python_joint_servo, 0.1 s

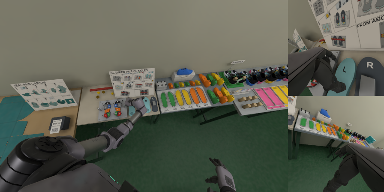R joints -51 58 134 2 -45 57, 297 -373 251, 0 0 -100, 100 0 0, 96, tips 15 -12 123, 26 105 124, 5 106 125, -16 106 122, -40 102 103. L joints 13 -5 54 -45 -76 102, 439 328 45, -8 2 -100, -5 -100 -2, 45, tips 15 -5 125, 24 -87 126, 5 -43 74, -11 -40 66, -27 -37 59. Torso joints 657. Base. Head 32 64. Camera 213 33 949, 37 23 -90, 53 -85 0
right.servo_j([-0.893, 1.018, 2.331, 0.038, -0.778, 0.990])
right.gripper.move(0.096)
right.move_thumb(0.015, -0.012, 0.123)
right.move_index(0.026, 0.105, 0.124)
right.move_middle(0.005, 0.106, 0.125)
right.move_ring(-0.016, 0.106, 0.122)
right.move_little(-0.040, 0.102, 0.103)
left.servo_j([0.222, -0.091, 0.941, -0.782, -1.326, 1.784])
left.gripper.move(0.045)
left.move_thumb(0.015, -0.005, 0.125)
left.move_index(0.024, -0.087, 0.126)
left.move_middle(0.005, -0.043, 0.074)
left.move_ring(-0.011, -0.040, 0.066)
left.move_little(-0.027, -0.037, 0.059)
torso.move(0.657)
base.move(0.000, 0.000, 0.000)
head.move(0.557, 1.116)

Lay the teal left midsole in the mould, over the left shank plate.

right.servo_j([-0.892, 1.017, 2.331, 0.041, -0.778, 0.988])
left.servo_j([0.299, -0.105, 0.850, -0.676, -1.506, 2.119])
